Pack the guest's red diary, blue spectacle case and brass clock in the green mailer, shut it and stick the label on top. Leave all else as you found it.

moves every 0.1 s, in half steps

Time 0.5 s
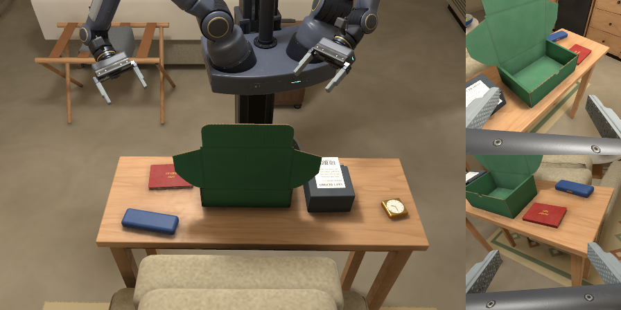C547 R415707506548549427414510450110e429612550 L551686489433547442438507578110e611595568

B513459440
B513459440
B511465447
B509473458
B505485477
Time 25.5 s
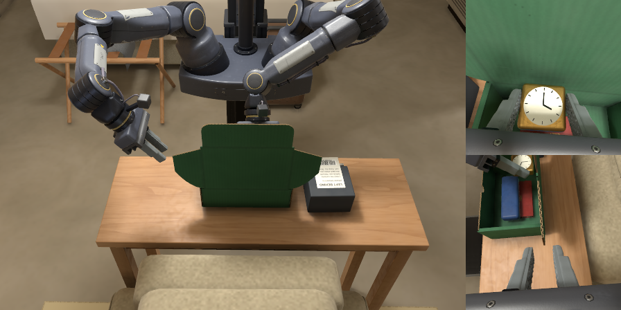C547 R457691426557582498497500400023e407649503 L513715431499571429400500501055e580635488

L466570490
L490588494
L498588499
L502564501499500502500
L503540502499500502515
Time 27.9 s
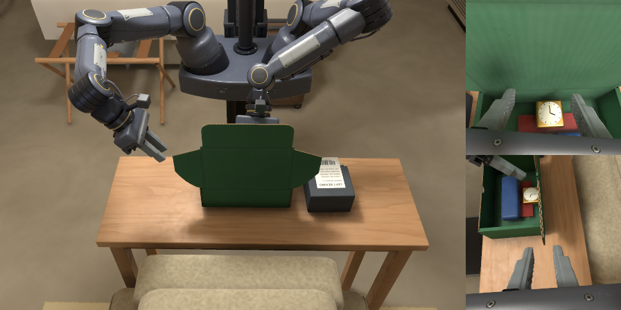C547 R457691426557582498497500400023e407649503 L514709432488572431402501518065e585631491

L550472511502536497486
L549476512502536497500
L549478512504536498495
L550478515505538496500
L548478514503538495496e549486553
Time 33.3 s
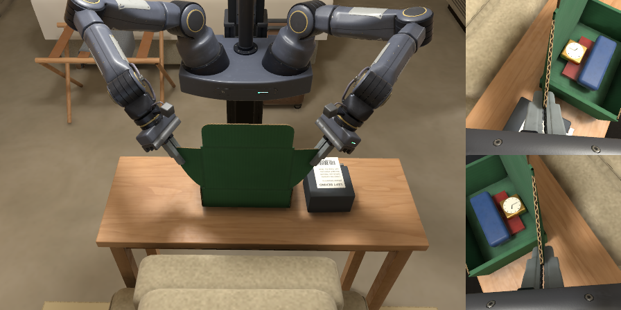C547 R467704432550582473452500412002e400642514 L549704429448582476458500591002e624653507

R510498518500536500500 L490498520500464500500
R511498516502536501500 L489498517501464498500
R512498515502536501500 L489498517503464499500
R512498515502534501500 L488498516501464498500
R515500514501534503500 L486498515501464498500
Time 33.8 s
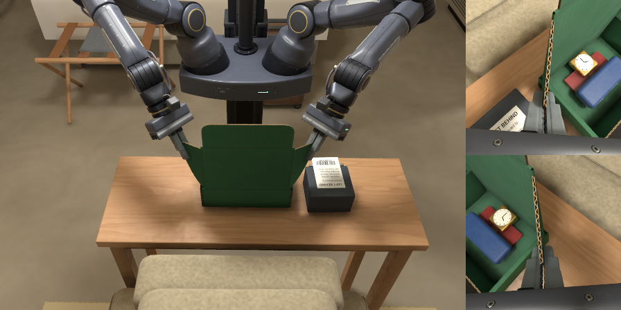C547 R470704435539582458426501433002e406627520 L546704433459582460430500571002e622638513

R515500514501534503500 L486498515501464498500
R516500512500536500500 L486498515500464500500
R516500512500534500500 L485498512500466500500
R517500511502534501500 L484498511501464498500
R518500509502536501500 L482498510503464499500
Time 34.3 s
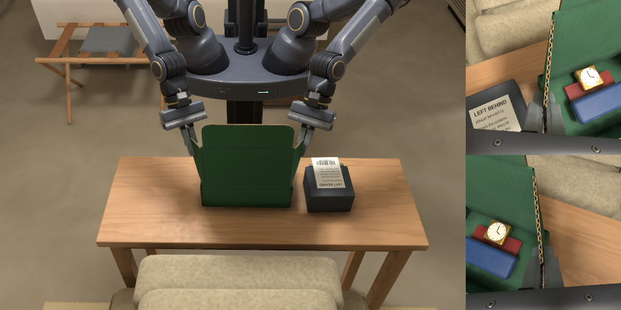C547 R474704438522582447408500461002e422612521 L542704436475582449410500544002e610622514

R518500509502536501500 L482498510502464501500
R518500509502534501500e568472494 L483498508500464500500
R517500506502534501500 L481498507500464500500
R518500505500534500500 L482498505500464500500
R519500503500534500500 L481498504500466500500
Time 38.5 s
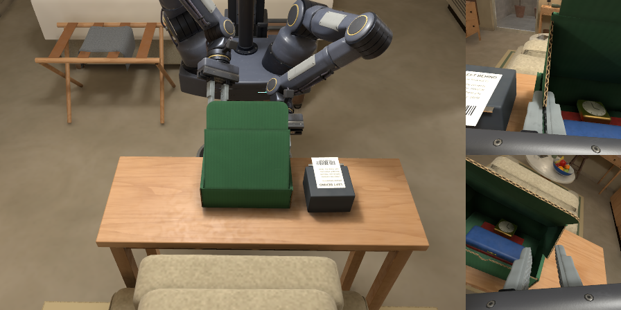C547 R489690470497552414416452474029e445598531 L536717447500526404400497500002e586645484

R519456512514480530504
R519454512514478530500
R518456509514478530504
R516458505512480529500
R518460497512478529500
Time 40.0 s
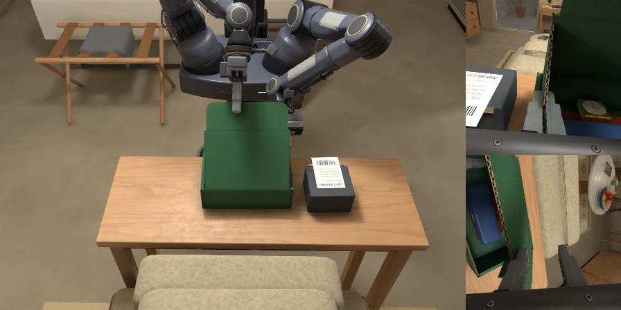C547 R502680452496573432496432427036e447599528 L536718447500526403400498499002e586645484

R500564526522500500500 L498498503
R500576512525502497503
R499572497525502497500
R500564486524500499500
R498554473524500499500
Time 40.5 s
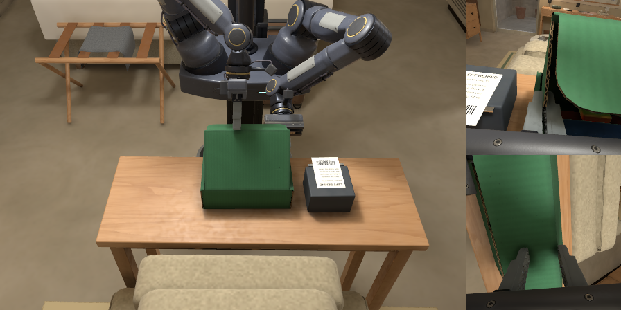C547 R502696453497586449496449414037e448604519 L536718447501526403400498499002e585646484

R496546469523502498500
R494546475
hold
hold
hold
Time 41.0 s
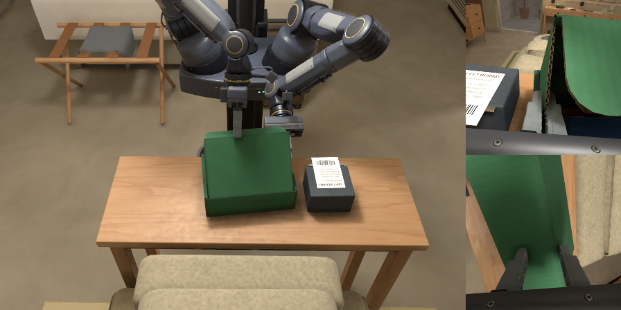C547 R502697449498589454496454411040e448606515 L537719446503526403400500497004e585647483

hold
R497512501504500500500
R498490503500498500518
R500486500501492498500
R497490498504486498500
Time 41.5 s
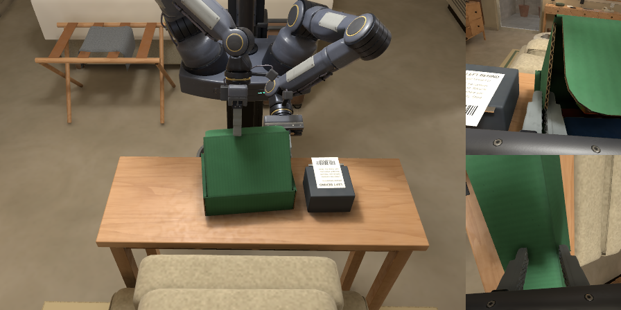C547 R502695449498589454499454411042e447606516 L537718447503528404400499497003e585645484

R495500497504484498500
R494508498503484499500
R494508498502490501500
hold
hold
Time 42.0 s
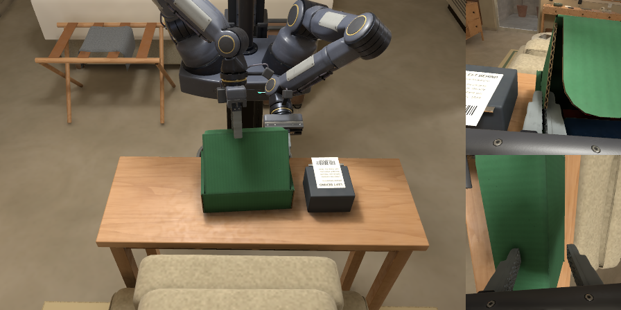C547 R502695448504590457508457410058e444607515 L536718447501527404400499498003e585645484

hold
R488514504499506502500
R482526505499510502500
R488532504499508502500
R494530501497504501491
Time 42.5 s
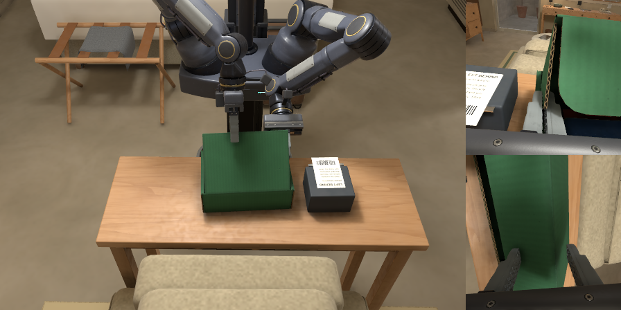C547 R500700448501590456504456410058e445607514 L536718447501527404400499498002e585645484

R497524493
R498516489500500500480
R499508487
R499500490
R500498496
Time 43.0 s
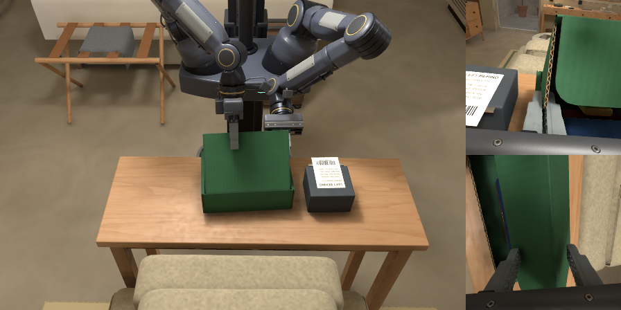C547 R500703446501590457504457410051e445609511 L536718447502527404400499498003e585645484

hold
hold
hold
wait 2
L498496503496504502518
hold
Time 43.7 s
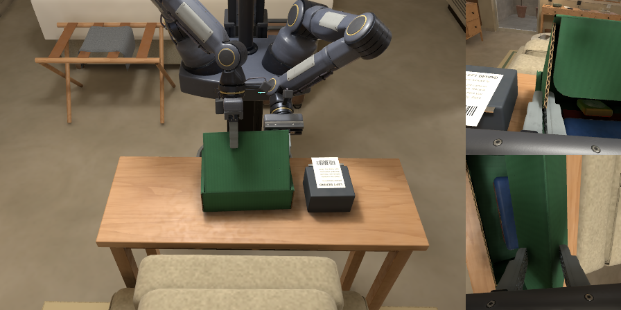C547 R500703445501590456504456410039e445609511 L536718447501527404400499499002e585645484

L499496502498502503500
hold
L501500503
hold
L499492523
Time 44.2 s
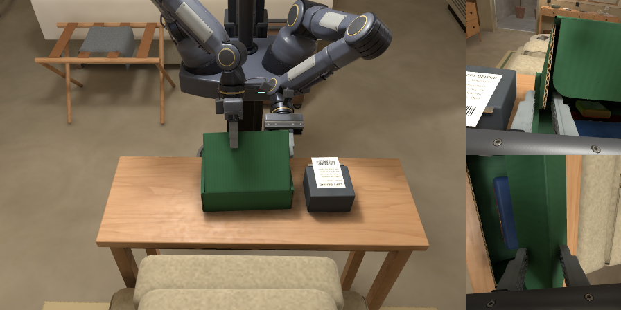C547 R500703445501590456504456410039e446609511 L536717448500526403400498500020e586645484

L501480562
R501504506493502500500 L506474580498504496500
R505512515481504500500 L515478569495510490500
R507520523472502499500 L526488545493516481500
R504526524469500500500 L534496521492520476500
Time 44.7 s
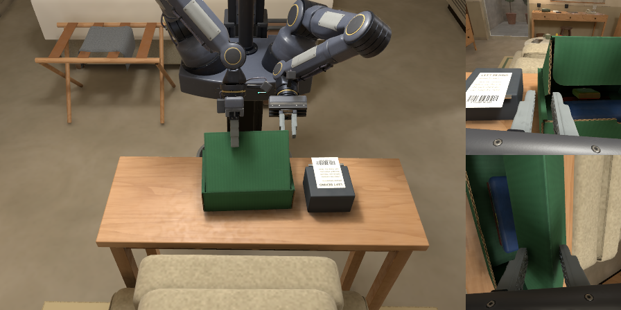C547 R501706448500582443502443418039e449607513 L540713463493523403401508509020e585644484

R502530523469500500500 L539502506491522473500
R500530519472500499500 L539504501490524470500
R501528517475498498500 L539504501490524470500
R501524513477498499500 L540504504489524472500e520474520
R500524512478500500500 L542504505489524472500
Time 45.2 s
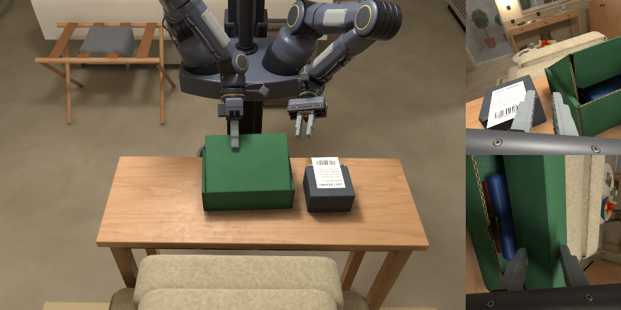C547 R501713452501566425502425434039e457609509 L551714464477518404411535528020e591637490

R499520509481500500500 L540504504489522472500
R499516509496500500503 L542504505488522471503
R498512511517500499500 L542502505488522471500
R499508513532500502508 L539500506486522470500
R498510515537500502500 L536500506486520470500e507492512
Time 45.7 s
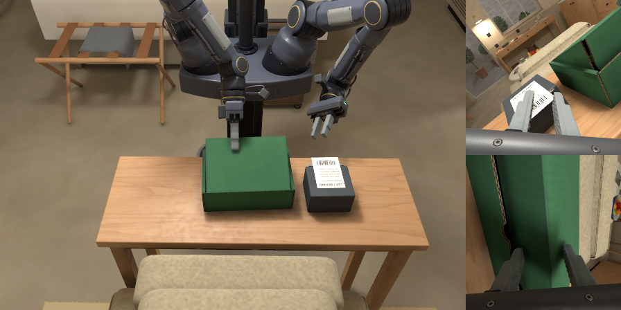C547 R501717455500573432502432427049e457610508 L562715465462515409431561539023e597633495

R499512513538500500505 L531498508483516470500e502498504
R498516515538500500500 L517496506481514471500e499504497
R499518516533500500503 L504496505479516473503
R499524516529500499500 L495500504479518473500
R500526514523500501500 L494506501478516474500
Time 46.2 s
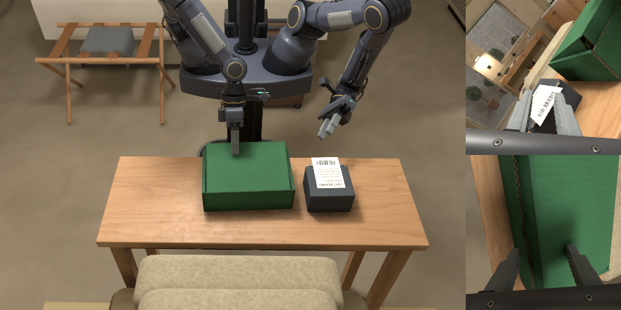C547 R501722458501590457502457410058e455610509 L565715466452511413456583534026e597634495

R498526511516500501500 L497510501476516475500e515526491
R498522506509500501500 L504514498476514475500e525528497
R500518504 L511518498474512474500e525532497
R498512503 L517522496475508472503e533534504
R498506503 L520524494473506471500e541532510
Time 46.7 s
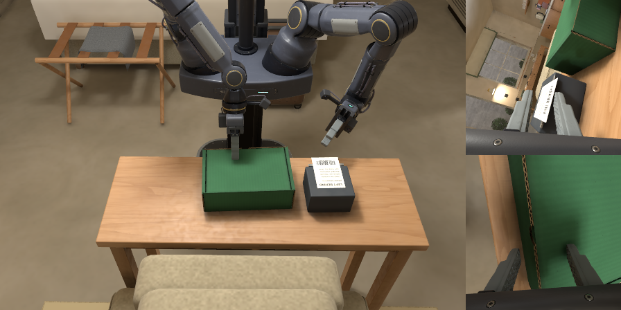C547 R501726459500592462502462408058e455613505 L568720464444504417482597516026e603642494

R498482503 L523524493473504471500e533536507
R499446502501500498500 L526526493473502471500e532536509
R494430494504502490491 L521520497481500478500e534528514
R486444481508504479500 L510508499490498489500
R478464472509508470481
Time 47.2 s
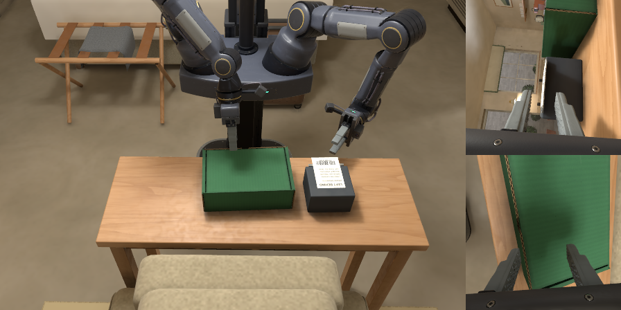C547 R499714456509594466496466406057e446609511 L573725463444500417500600499029e612649496

R475482468510508466500
R478488467511508464471
R477490466511508464500
R477490466511508464487
R478490467510508466500
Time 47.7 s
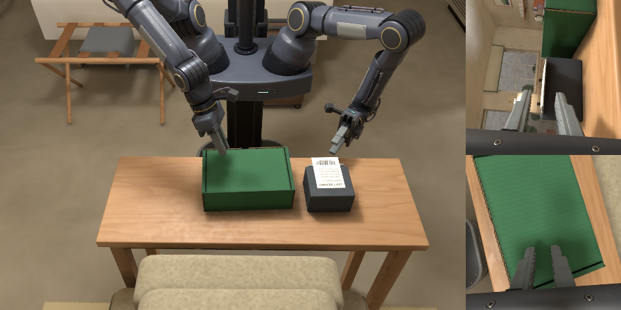C547 R493711447537589473480480404019e425618511 L573725463444500417500600500029e611649496

R480488468511508467491
R477488469511508467500e426572493
R477488466511508464490e425586495
R477488466510508466500e434590496
R483490475507508474500e452574498
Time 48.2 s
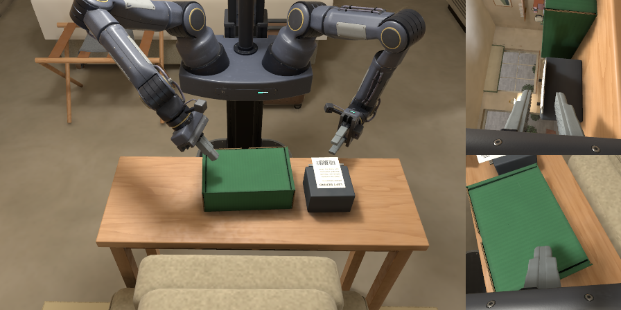C547 R487708438561577478469498405000e407637510 L573725463444500417500600500029e611649496

R490494489504504486500e477538499
hold
hold
hold
L479498470
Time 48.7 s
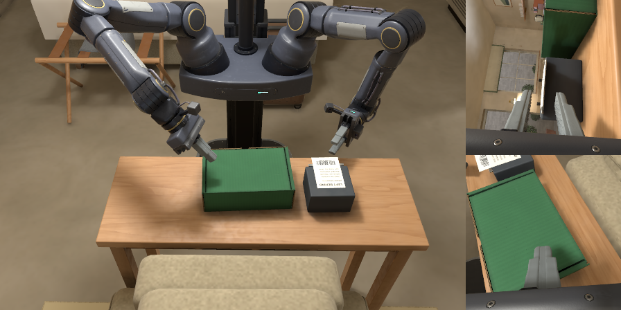C547 R486708437563575478468500405000e404642510 L573725462444500417500600500029e611649496

L459498441
L462498445
L477498469500500500471
L490498486
L496498495
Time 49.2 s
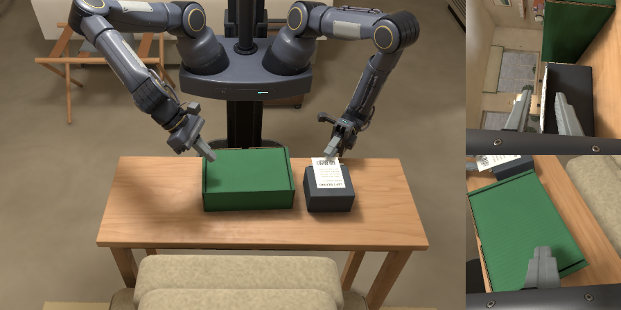C547 R486708437563575478468500405000e404642510 L565725452444500417500600500029e606648493

hold
hold
hold
hold
hold
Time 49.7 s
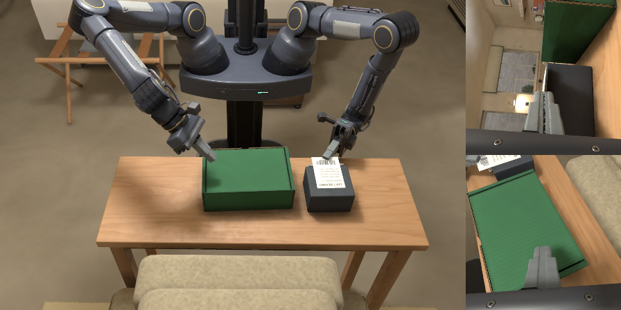C547 R486708437563575478468500405000e404642510 L565725451444500417500600500000e606648493

L500496504
L499484521
L499466539
L501444539e498448522
L501432524e489434529
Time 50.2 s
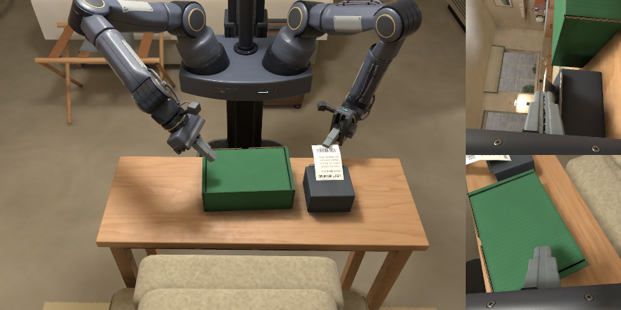C547 R487708437563575478468500405000e404642510 L565716458444500417500600500000e606641496

L499450513
hold
hold
hold
hold
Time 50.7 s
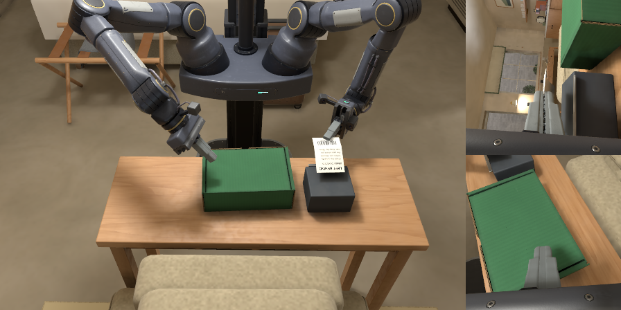C547 R486708437563575478468500405000e404642510 L565712459444500417500600500000e605635499

hold
hold
L502500501
hold
hold
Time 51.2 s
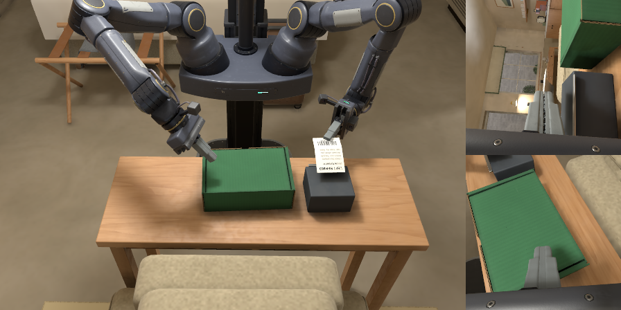C547 R486708437563575478468500405000e404642510 L565713458444500417500600500000e605635499

hold
L454496497506500502500
L408496491513500501500
R499498502 L388496493514500500500
L390496494514500500500e435482475
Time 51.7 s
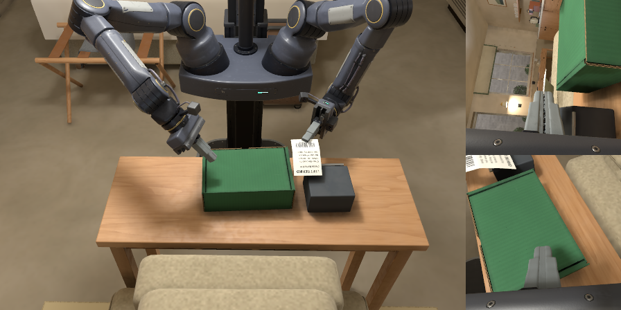C547 R486708437563575478468500405000e404642510 L547712457444507418500600508000e598633496

L391496492516500501500e430482477
R506500502 L389496491516502501500e429480481
R538512503e511518479 L394498492514502500500
R576524503500502500500e530520460 L397502494514500500500
R595530504 L411514495510500499500
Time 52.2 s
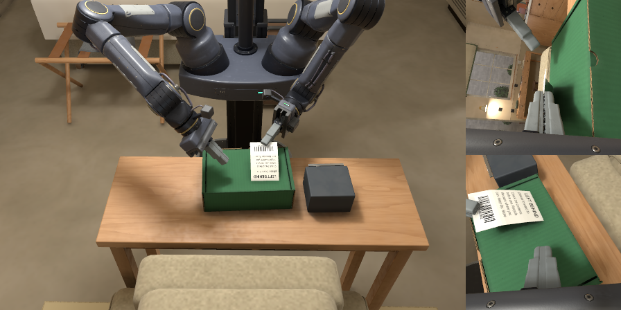C547 R497712437563575478467500406000e407644505 L518712454443518420500598522000e579629491

R592530504 L429528495507500500500
R571538505 L456536495
R547542504498502499500 L477532499
R524534503 L490520501
R508522503
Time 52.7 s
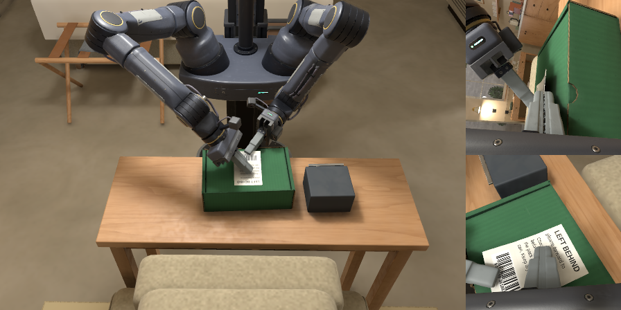C547 R511721437563574477466500406000e417647496 L509720453443520420500597524000e570637485

hold
hold
hold
R500506504 L501492503500500500516
L503488507
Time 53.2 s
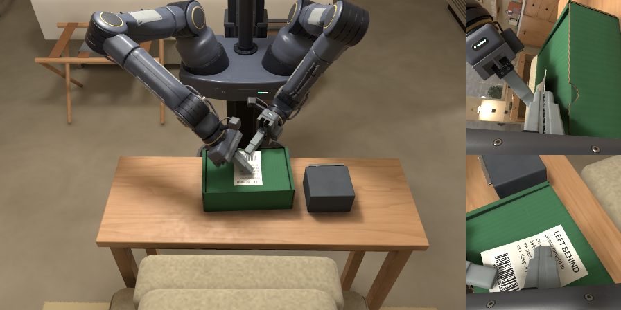C547 R511721437563574477466499406000e417647496 L509719453443520420500597525000e570636485

L517486525
L534484543497500501523
L552480549e530484512
L568474543500500500513
R498506499 L580468534
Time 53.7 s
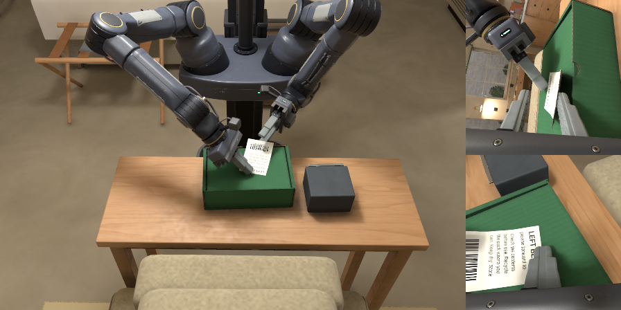C547 R511722438563574477466500406000e417648496 L521714462443520420500597524035e577632488

R498508499 L585464526500500500512
R500508500 L586464521
R501506498 L585464519500500500513e554448568
R500494493 L588462518e549444576
R500482486 L579466517e540452575
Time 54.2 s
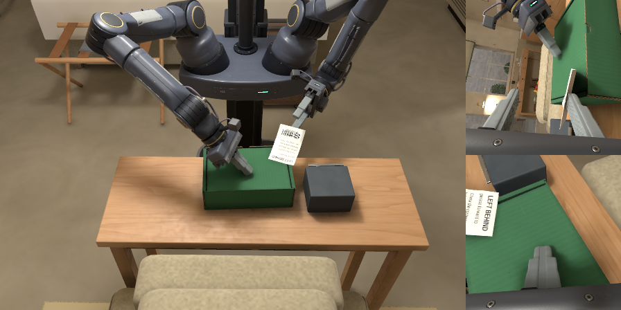C547 R511721436563574477466500406000e417648496 L545704468443520420500597524060e594618505

R502486475 L549480512
R500498469 L516492505
R501512477
R501516491
R498510499
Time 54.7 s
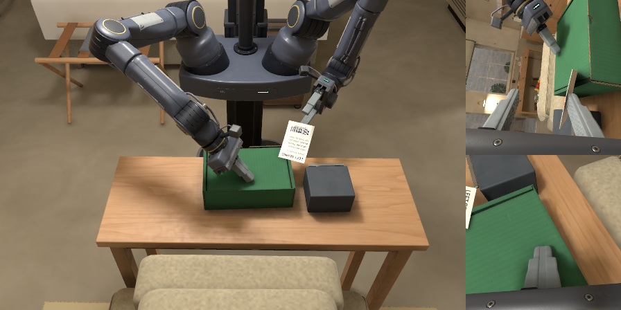C547 R511722431563574477466499406000e419651493 L549703469443520420500597524060e597614512

R498506503
R498492515
R499480535
R499478565e490448527
R498490589
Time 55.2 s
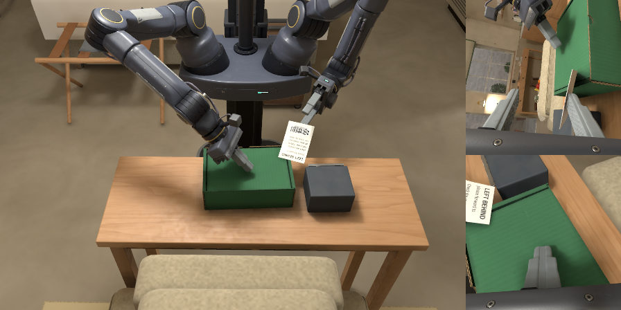C547 R511719441563574477466499406000e417645497 L549703469443520420500597524060e597614512

R498504577
R500514552
R501520529
R500520514
R500512504
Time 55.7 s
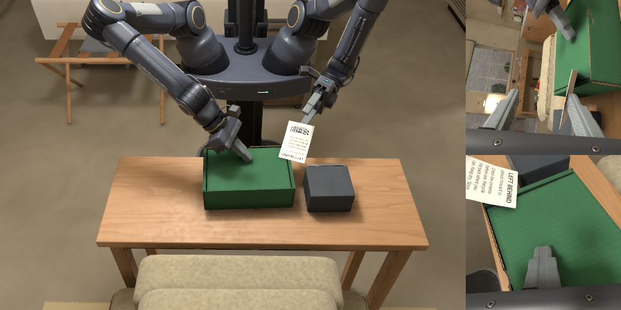C547 R511722450563574476466499406000e416640500 L549703469443520420500597524060e597614512

R500504504
R500484504
R493462507502500501514
R472446518
R446446532500500500529
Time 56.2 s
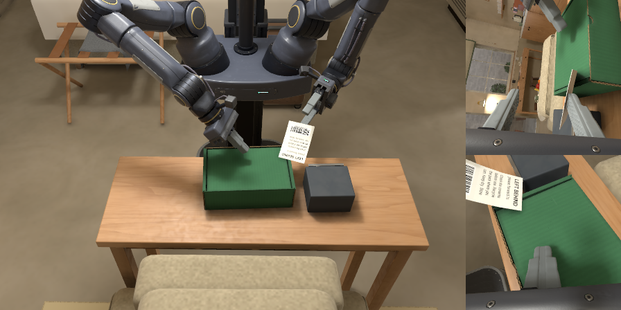C547 R507714453563574477466500406000e413636504 L549703469443520420500597524060e597614512

R431450541
R426454545500498500537
R428456546e448482581
R428456546500500500524e450488587
R426456545e446506589
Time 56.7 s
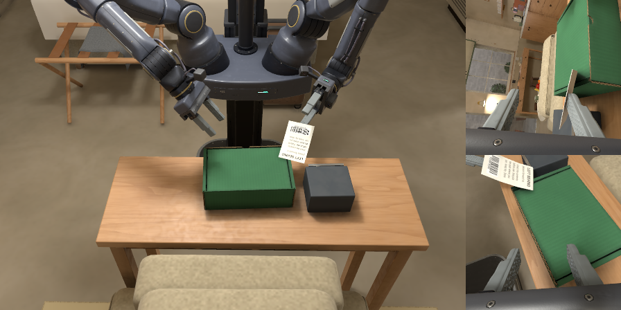C547 R487702465563574477466499406060e398631526 L549703469443520420500597524060e597614511

R431460541e450520582
R458474525
R486490510
hold
hold
